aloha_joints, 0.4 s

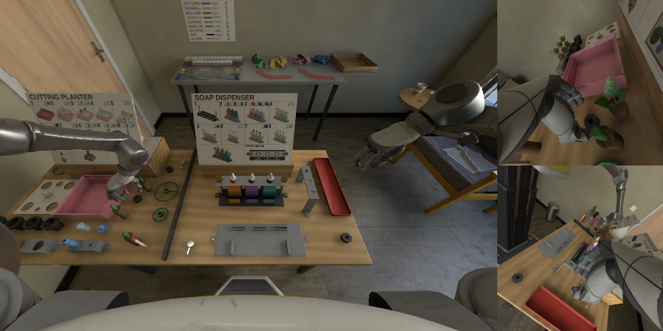R joints 61 95 -78 99 -42 67 85, 473 -384 274, 0 0 -100, -10 99 0, 28, tips 15 29 134, 25 72 135, 7 73 135, -11 43 71. L joints 75 69 -112 85 -99 79 -26, 496 508 59, 0 0 -100, 49 -87 0, 54, tips 13 -16 134, 25 -86 136, 7 -86 135, -11 -44 71. Torso joints 791. Base. Head 0 50. Camera 132 -1 685, 64 0 -77, 0 -100 0
[1.308, 1.212, -1.955, 1.479, -1.734, 1.374, -0.450, 0.52, 0.013, -0.016, 0.134, 0.025, -0.086, 0.136, 0.007, -0.086, 0.135, -0.011, -0.044, 0.071, 1.067, 1.660, -1.362, 1.735, -0.725, 1.165, 1.486, 0.27, 0.015, 0.029, 0.134, 0.025, 0.072, 0.135, 0.007, 0.073, 0.135, -0.011, 0.043, 0.071, 0.791, 0.000, 0.000, 0.000, 0.001, 0.874]

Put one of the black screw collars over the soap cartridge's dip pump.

[1.268, 1.171, -1.956, 1.441, -1.748, 1.349, -0.430, 0.42, 0.014, -0.021, 0.134, 0.025, -0.080, 0.136, 0.007, -0.080, 0.135, -0.011, -0.044, 0.072, 1.067, 1.660, -1.362, 1.735, -0.725, 1.165, 1.486, 0.27, 0.015, 0.029, 0.134, 0.025, 0.073, 0.136, 0.007, 0.073, 0.135, -0.011, 0.044, 0.071, 0.791, 0.000, 0.000, 0.000, 0.002, 0.873]
